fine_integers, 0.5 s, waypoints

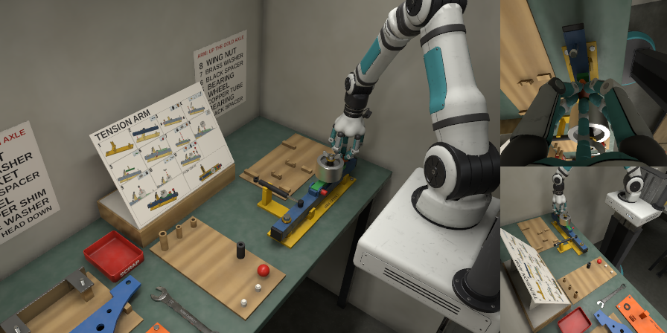R 440 -298 132, 0 6 -100, -47 88 5, 19, tips 0 -17 147, 15 -5 146, 10 14 147, -10 14 146, -17 -5 147. Base. Camera -17 802 953, 49 -62 -61, -78 -63 2
43954,-29801,13223,-7478,30302,922,1879,0,-1716,14672,1467,-548,14593,1020,1415,14667,-1034,1422,14647,-1683,-505,14664,0,0,0

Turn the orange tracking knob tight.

43886,-29621,12684,7944,30556,1040,1913,0,-1718,14676,1720,-514,14663,989,1434,14677,-1153,1448,14683,-1650,-544,14670,3,-44,0
